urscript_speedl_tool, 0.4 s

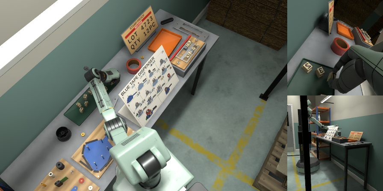R -238 1396 911, -5 100 8, 77 -1 63, 7, tips 19 37 148, 22 73 150, 8 53 84, -13 48 75. Base. Camera 2296, -2 87 50, 100 2 0

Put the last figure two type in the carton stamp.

speedl(in_tool([-0.031, -0.140, -0.058, 0.00, 0.00, -0.25]), a=5)
rq_move(255)
set_thumb([0.000, 0.000, 0.000])
set_index([-0.001, -0.003, -0.002])
set_middle([0.000, 0.000, -0.009])
set_ring([0.000, 0.003, -0.007])
set_base([0.000, 0.000, 0.000])
